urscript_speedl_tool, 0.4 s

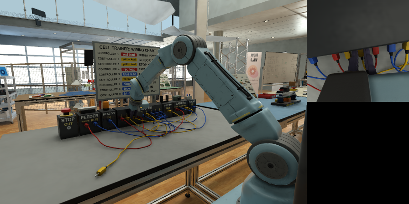R -117 233 919, -25 90 36, 83 0 56, 12. Base. Camera 293, 0 17 99, 100 1 0

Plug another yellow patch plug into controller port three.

speedl(in_tool([0.002, 0.001, 0.000, 0.00, -0.01, -0.01]), a=5)
rq_move(161)
set_base([0.000, 0.000, 0.000])
